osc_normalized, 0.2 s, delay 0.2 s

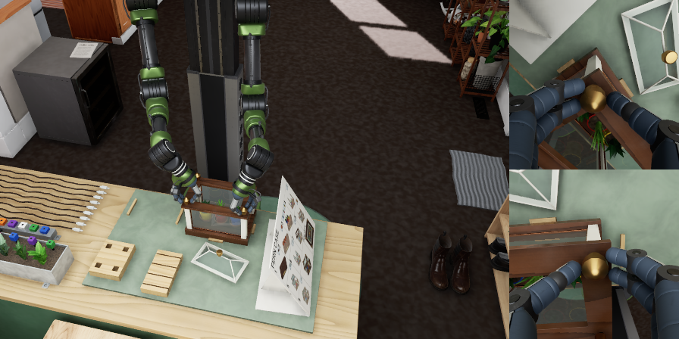R 605 95 1031, 0 -2 -100, 3 -100 2, 25, tips 0 -21 145, 12 20 146, -12 22 147. L 606 319 1031, -1 0 -100, 76 -64 -1, 23, tips 0 21 144, 12 -17 146, -12 -20 147. Base. Camera 1686 591 2301, -71 -15 -69, -22 97 1

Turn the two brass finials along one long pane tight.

[-0.002, -0.005, 0.000, 0.003, -0.001, 0.179, 0.72, 0.000, 0.012, 0.003, 0.000, -0.015, 0.000, 0.000, -0.020, 0.000, -0.001, 0.000, 0.002, -0.008, -0.010, 0.183, 0.73, 0.000, -0.013, 0.007, 0.000, 0.014, 0.003, 0.000, 0.018, 0.000, 0.000, 0.000, 0.000]
